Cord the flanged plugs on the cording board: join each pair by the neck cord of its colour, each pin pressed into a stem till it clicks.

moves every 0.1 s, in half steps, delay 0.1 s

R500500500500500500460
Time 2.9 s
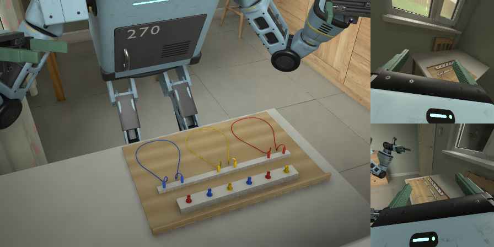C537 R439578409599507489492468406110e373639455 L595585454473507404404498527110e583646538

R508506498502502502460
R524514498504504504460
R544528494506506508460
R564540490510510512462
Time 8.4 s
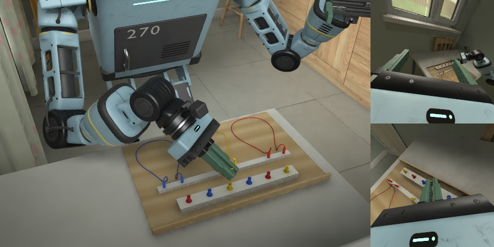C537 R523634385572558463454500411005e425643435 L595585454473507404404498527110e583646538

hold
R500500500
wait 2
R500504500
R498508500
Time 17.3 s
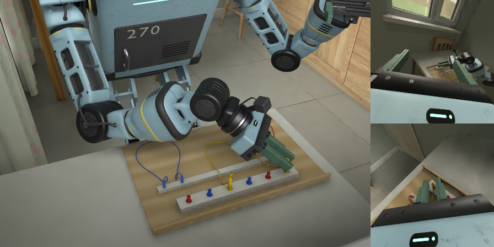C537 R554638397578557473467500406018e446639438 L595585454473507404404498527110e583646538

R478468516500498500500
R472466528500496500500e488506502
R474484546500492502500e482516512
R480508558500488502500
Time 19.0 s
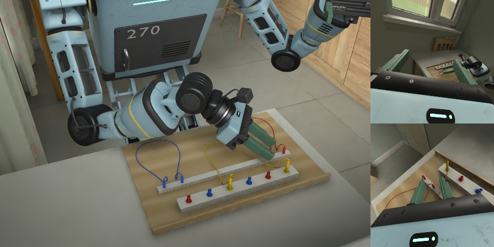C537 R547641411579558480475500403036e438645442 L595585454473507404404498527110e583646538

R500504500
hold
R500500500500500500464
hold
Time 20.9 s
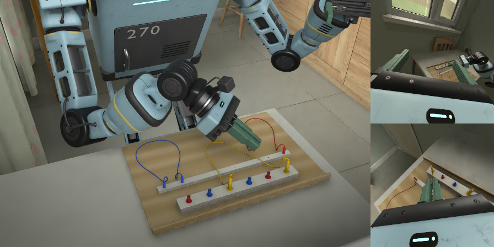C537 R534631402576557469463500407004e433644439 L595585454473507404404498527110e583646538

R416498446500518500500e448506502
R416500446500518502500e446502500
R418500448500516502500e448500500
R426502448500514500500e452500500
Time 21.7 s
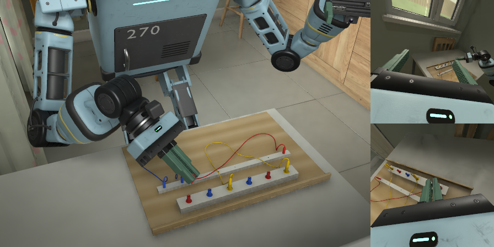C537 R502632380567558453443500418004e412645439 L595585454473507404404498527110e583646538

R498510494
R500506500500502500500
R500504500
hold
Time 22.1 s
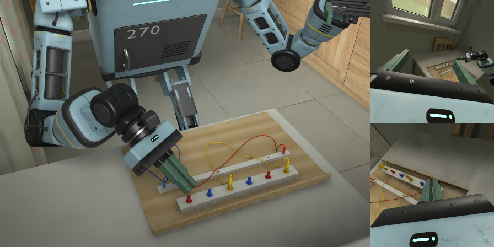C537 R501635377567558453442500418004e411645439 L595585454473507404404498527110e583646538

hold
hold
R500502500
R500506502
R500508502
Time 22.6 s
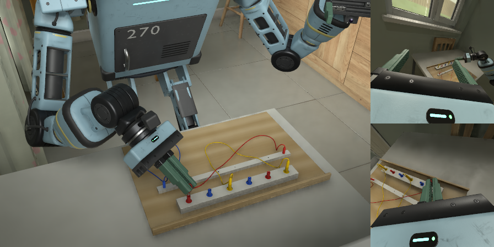C537 R501635377567558453442500418004e411645439 L595585454473507404404498527110e583646538

R500510500
R500512500
R500514500
R500518500
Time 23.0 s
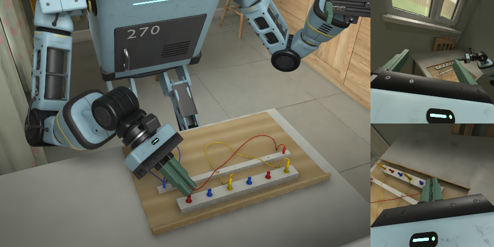C537 R501637377567557453442500418004e410646440 L595585454473507404404498527110e583646538

R500522500
R500518500
hold
hold
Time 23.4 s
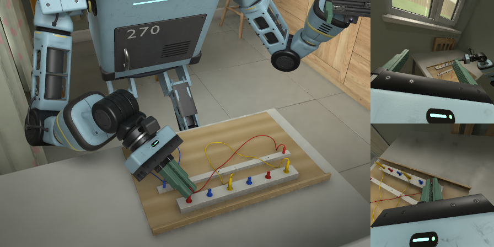C537 R501638377567556452442500418004e410646441 L595585454473507404404498527110e583646538

R500508500502500502514
R500502500502500502513
R500500500
hold
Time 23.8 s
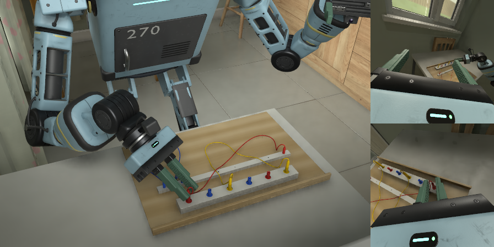C537 R501638377567557453442500418017e410646441 L595585453473507404404498527110e583646538

hold
hold
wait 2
R494486504
R490470512500498500505
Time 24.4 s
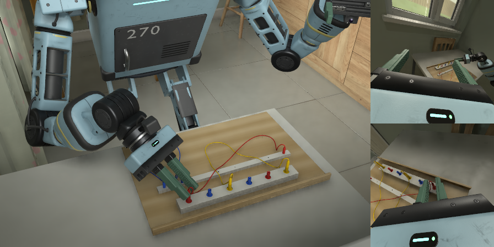C537 R501638377567557453442500418017e410646441 L595585454473507404404498527110e583646538

R506462528500494500500
R530462542500490500500
R560478550500486500500
R580496554500484500500
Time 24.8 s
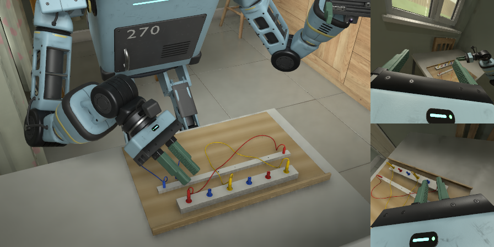C537 R503631383569557455446500416022e411645438 L595585454473507404404498527110e583646538

R588506554500484500500
R590506554500482498500
R590506554500482498500
R588504552500482498500
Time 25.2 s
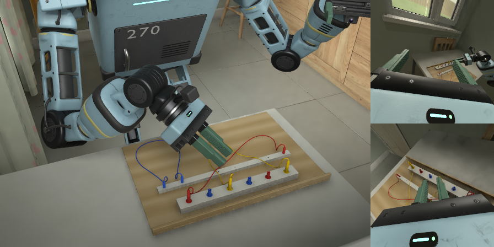C537 R522631395574557464457500410022e423645438 L595585453473507404404498527110e583646538

R588504552500482500500
R588506554500484500500e564494512
R586506552500484498500e562494516
R580508550500484498500
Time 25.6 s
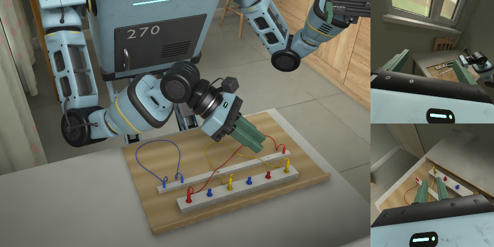C537 R541632406578557474469500405022e437644440 L595585453473507404404498527110e583646538

R558516536500488498500
R536524522500492500500
R516520510500496500500
R504512504
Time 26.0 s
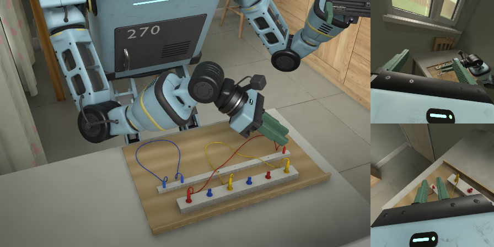C537 R555635414581556482478500402022e446643442 L595585454473507404404498527110e583646538

R498508500
hold
hold
hold
R502512496
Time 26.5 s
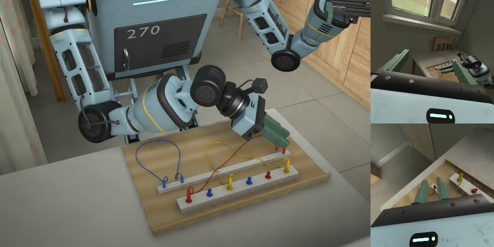C537 R555637415581556482479500402022e445643443 L595585454473507404404498527110e583646538

R504524494
R504530496
R502526500
R500516500
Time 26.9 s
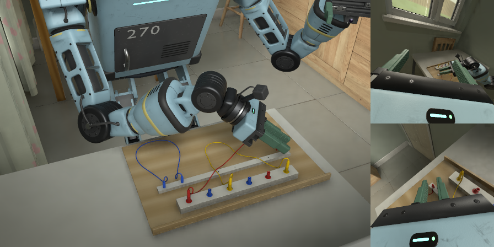C537 R556641414581556482479500402022e445644443 L595585453473507404404498527110e583646538

hold
hold
R500498500500500500478
hold
hold
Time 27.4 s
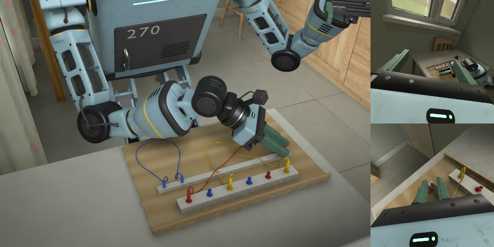C537 R556643414581556482478500402021e444644444 L595585454473507404404498527110e583646538

hold
hold
hold
hold
R502486500
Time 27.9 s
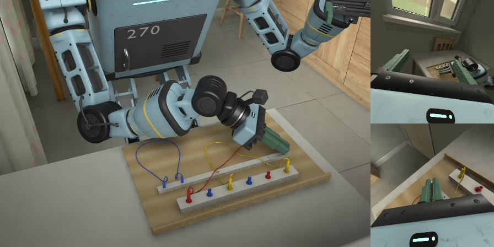C537 R556643414581556482479500402005e444644444 L595585454473507404404498527110e583646538

R500472498
R498460496500504500500
R492458490500508500500
R476462466500512500500
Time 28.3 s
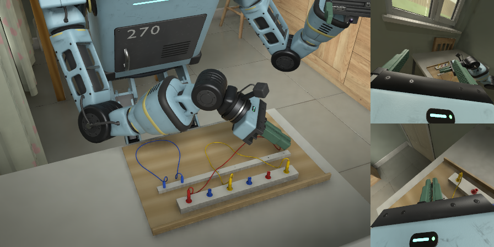C537 R556638414581556481477500403005e446643443 L595585453473507404404498527110e583646538

R458476442500514500500
R450490428500514500500
R454498430500514500500
R468506442500510500500
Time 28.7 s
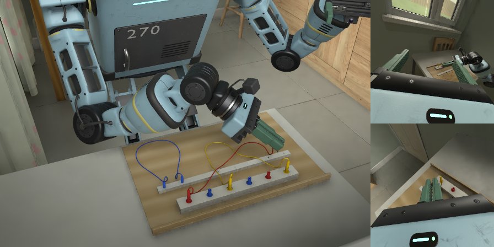C537 R548632403579556473468500405005e442641438 L595585453473507404404498527110e583646538

R482510456500506500500
R494512478
R498510494
R500508500
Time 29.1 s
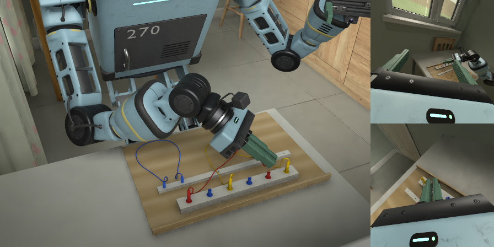C537 R544634393577556469463500407005e439641436 L595585453473507404404498527110e583646538

hold
hold
hold
R500502500
R500506500
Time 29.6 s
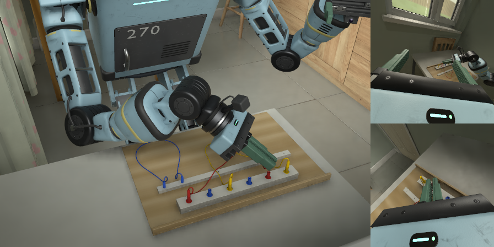C537 R543635393577556469463500407005e439641437 L595585454473507404404498527110e583646538

R500510500
R500510500
R498512500
R500514500
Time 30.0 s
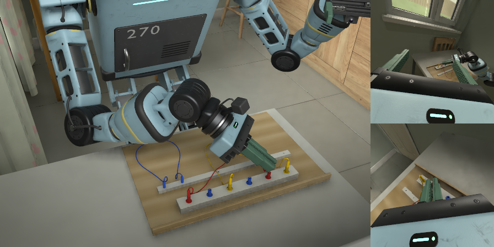C537 R543636393577555469463500407005e438642437 L595585454473507404404498527110e583646538

R500518500
R500522500
R500520500
hold
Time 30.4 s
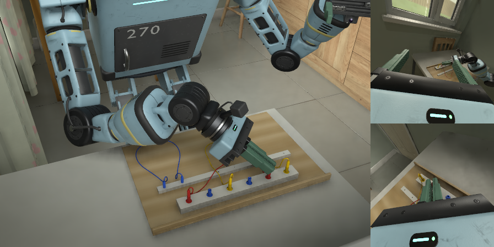C537 R543638393578554469463500407005e437642438 L595585454473507404404498527110e583646538

hold
R500508500502500504515
R500502500502500504513
R502498500
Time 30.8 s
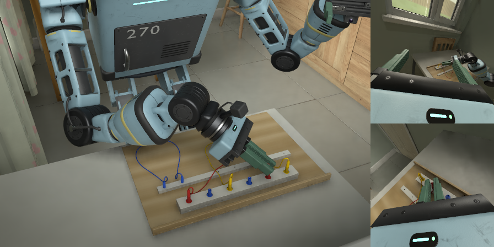C537 R543639393577556469463500407016e437642438 L595585454473507404404498527110e583646538

hold
R500498500
hold
hold
hold
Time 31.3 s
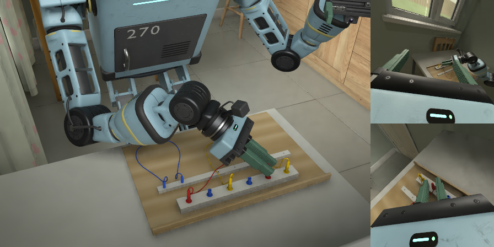C537 R543638393577556469463500407018e438642437 L595585454473507404404498527110e583646538

R492486504
R480472506500500500504
R456462506500502500500e480504498
R434464506500504500500
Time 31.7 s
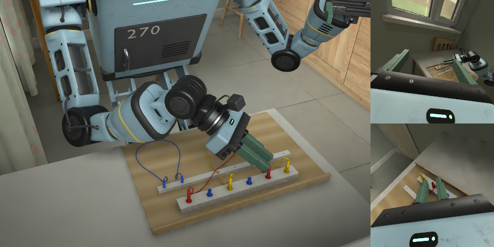C537 R540634394577556469463500407022e437642437 L595585454473507404404498527110e583646538

R416482502500508502500
R406498494502510502500
R400508492502510502500
R400510492500510502500
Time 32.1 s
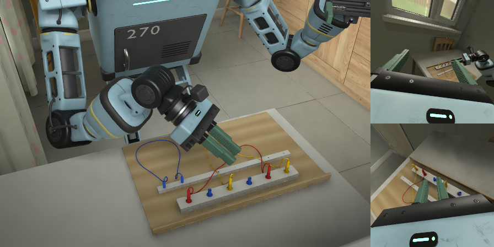C537 R521630394575557465457500410022e425645438 L595585454473507404404498527110e583646538

R402510492500510504500
R410512492502508504500
R432520494502506502500
R458526496500504500500
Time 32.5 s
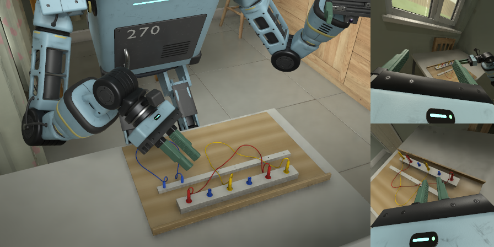C537 R501633392571558460451500413022e408646441 L595585454473507404404498527110e583646538

R480522498
R496514500
hold
R500502500
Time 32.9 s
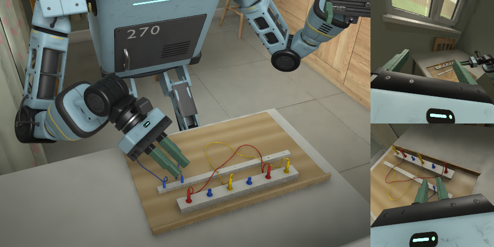C537 R497637392571558459450500413022e402647445 L595585454473507404404498527110e583646538

hold
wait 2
R502514498
R504526498
R504528500
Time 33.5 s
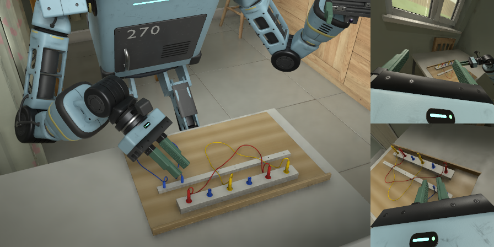C537 R497638392570558459450500413022e402648446 L595585454473507404404498527110e583646538

R502524500
R500514500
hold
hold
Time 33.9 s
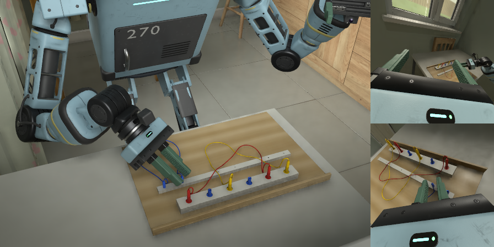C537 R498643392570558459450500413022e401649448 L595585454473507404404498527110e583646538

R500500500500500500478
hold
hold
hold
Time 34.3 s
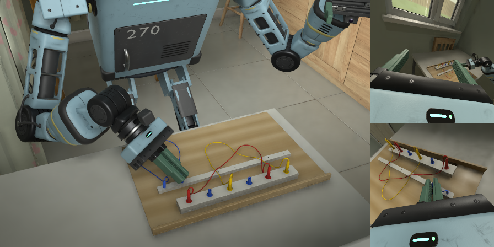C537 R498643392570558459450500413005e401649448 L595585454473507404404498527110e583646538

hold
hold
R500486500
R502470500
R506456500
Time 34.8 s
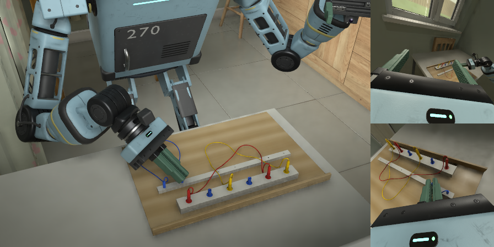C537 R498642392571558459450500413005e401649448 L595585454473507404404498527110e583646538

R516450500500496500500
R546460502500494500500
R578476502502492500500
R594486502500492500500e586492476
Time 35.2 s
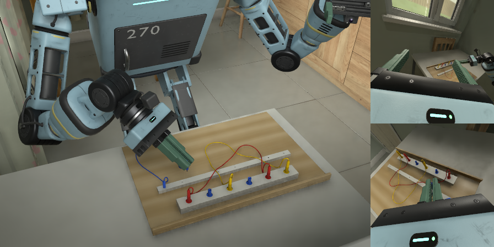C537 R502633392571558461452500412005e407646441 L595585454473507404404498527110e583646538

R596494502500492500500
R590502500500494500500
R580506494500496500500
R560510486
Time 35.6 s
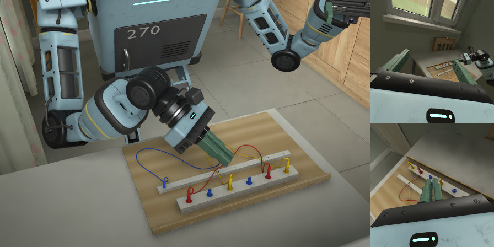C537 R523631392573559466457500410005e425644436 L595585454473507404404498527110e583646538

R540514482
R520514488
R506512496
hold
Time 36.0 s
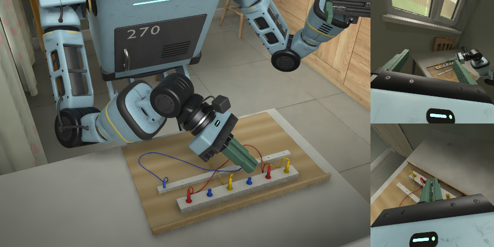C537 R533634389574559466458500409005e433642435 L595585453473507404404498527110e583646538

R498504500
R498502500500498500500
hold
R500500500
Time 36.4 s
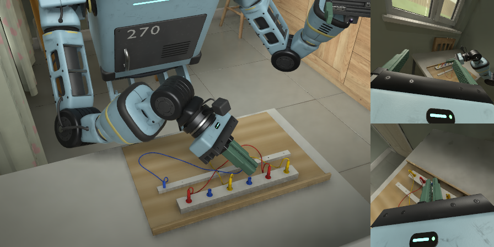C537 R533635389574559467459500409005e432642436 L595585454473507404404498527110e583646538

hold
hold
R500504500
R500506498
R500508498
